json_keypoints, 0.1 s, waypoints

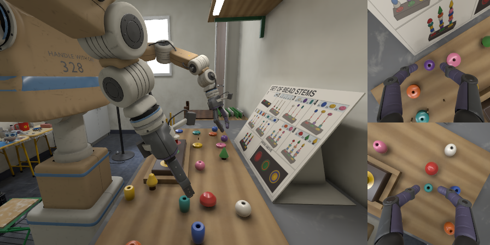R 440 -255 80, 36 17 -92, 43 -90 0, 37, tips 0 -27 146, 0 26 147. L 602 181 79, 34 -19 -92, -50 -87 0, 47, tips 0 32 146, 0 -31 147. Base. Camera 465 -577 300, -6 97 -25, 100 6 -2
{"right": {"points": [397.0, -275.2, 190.2, 427.6, -229.2, 79.9, 451.8, -280.6, 79.8], "thumb": [0.0, -26.9, 146.5], "index": [0.0, 26.5, 146.7]}, "left": {"points": [560.8, 204.6, 189.7, 585.0, 152.5, 79.2, 618.1, 210.3, 79.3], "thumb": [0.0, 31.8, 145.7], "index": [0.0, -31.4, 146.8]}, "base": [0.0, 0.0, 0.000]}

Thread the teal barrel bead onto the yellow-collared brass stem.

{"right": {"points": [397.0, -273.8, 190.9, 427.1, -228.4, 80.2, 451.0, -280.2, 80.2], "index": [0.0, 27.0, 146.4]}, "left": {"points": [560.9, 204.5, 156.4, 584.9, 152.7, 45.9, 617.7, 209.7, 45.8], "thumb": [0.0, 29.9, 145.7], "index": [0.0, -28.8, 146.8]}, "base": [0.4, 0.3, 0.000]}
